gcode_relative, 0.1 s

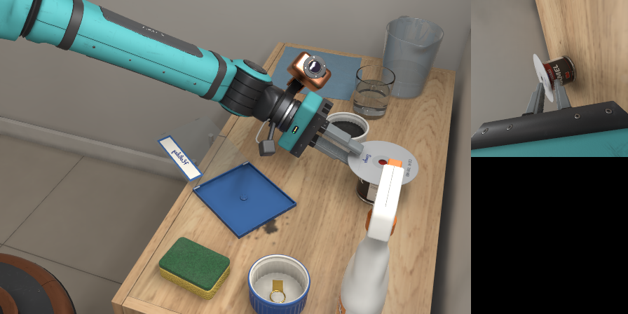R 836 -224 75, 62 -69 -37, -25 28 -93, 21. Camera 365 -780 669, 31 69 -65, 91 -41 -1

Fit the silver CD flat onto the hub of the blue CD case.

G91 G1 X0.0 Y0.0 Z0.0 A0.0 B0.0 C0.0 S0.2
